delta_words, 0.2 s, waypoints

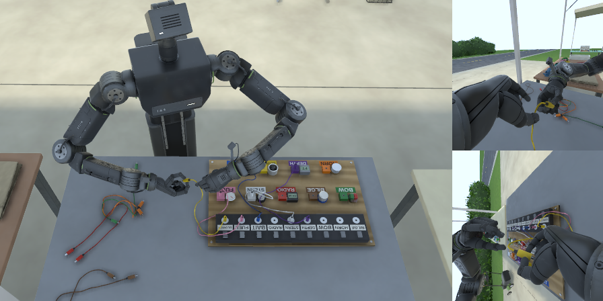R -108 1197 778, 86 -17 48, 44 71 -55, 4, tips 15 26 91, 16 48 92, 6 38 56, -8 35 49, -18 34 45. L -57 1163 750, -63 72 27, 59 23 77, 16, tips 12 -20 105, 13 -59 105, 5 -36 62, -8 -34 55, -18 -33 50. Base. Camera 1436, 2 79 61, 100 -3 0

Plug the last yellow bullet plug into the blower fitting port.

R right 0 tipaway 0 close 3t501504499i501497498m500500500r500500499l500500500 L left 20 away 9 tipaway 3 ccw 2 tipleft 4 open 1t500500500i499499500m500500500r500500500l500500500 B500500500
